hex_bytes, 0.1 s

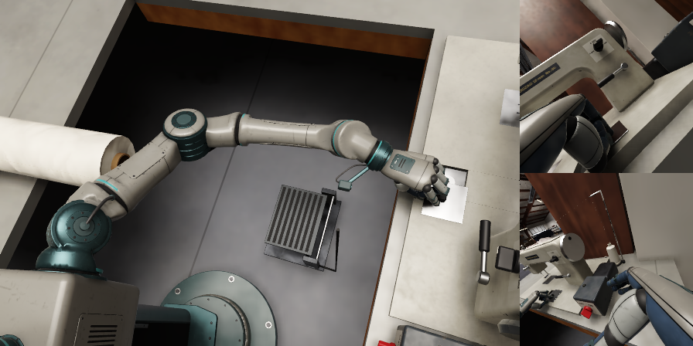R -13 687 -184, 12 54 83, 97 13 -22, 93, tips 15 -10 122, 21 103 119, 4 105 123, -13 105 119, -28 101 98. L 202 861 242, 56 75 -34, -65 66 39, 0, tips 22 -45 80, 18 -50 119, 6 -37 87, -9 -31 78, -20 -32 71. Camera 1794, -18 92 35, 98 19 0

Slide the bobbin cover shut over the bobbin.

80080080080080080000080080080080080080080080080080080080080080080079280C7F2800800800FFF800800800800800800800800800800800800800800800
